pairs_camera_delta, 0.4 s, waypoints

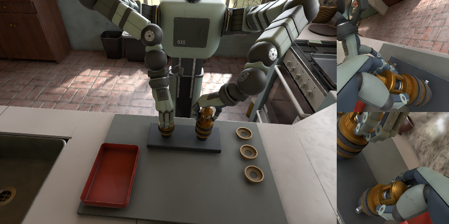R -6 26 704, -2 73 69, 24 67 -70, 34, tips 13 17 104, 17 64 105, 3 64 105, -10 60 102. L 126 14 679, -1 73 69, 91 30 -29, 35, tips 12 -17 104, 18 -63 105, 3 -64 105, -10 -61 102. Base. Camera 610, 1 -73 -69

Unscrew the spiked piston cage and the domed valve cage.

R: position x=-1 y=+0 z=+0 rotation rx=+1.1 ry=-37.8 rz=-36.3 grip=-15 thumb thumb_x=+0 thumb_y=+16 thumb_z=-4 index index_x=+0 index_y=-11 index_z=-2 middle middle_x=+0 middle_y=-5 middle_z=-1 ring ring_x=+0 ring_y=-2 ring_z=+0 | L: position x=+1 y=-1 z=+0 rotation rx=+0.7 ry=-37.4 rz=-35.6 grip=-15 thumb thumb_x=+3 thumb_y=-17 thumb_z=-4 index index_x=+0 index_y=+10 index_z=-2 middle middle_x=+0 middle_y=+5 middle_z=-1 ring ring_x=+0 ring_y=+2 ring_z=+0
